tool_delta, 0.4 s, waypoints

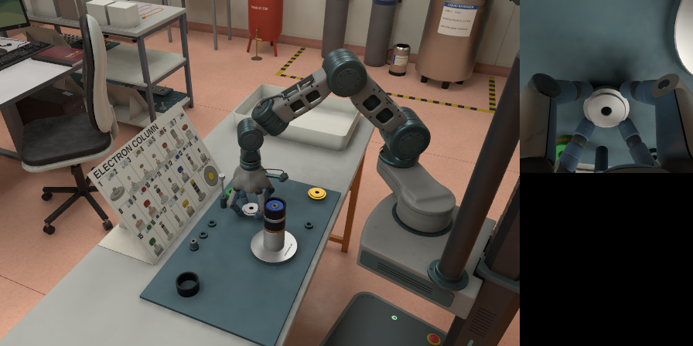R -24 859 983, 0 100 0, -86 0 -51, 52, tips 0 -36 157, 36 0 157, 0 36 157, -35 0 157. Camera 890, 0 59 80, 100 0 0

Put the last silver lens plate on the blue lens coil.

R534503358500500500485t500510497i481500493m500483494r519500493
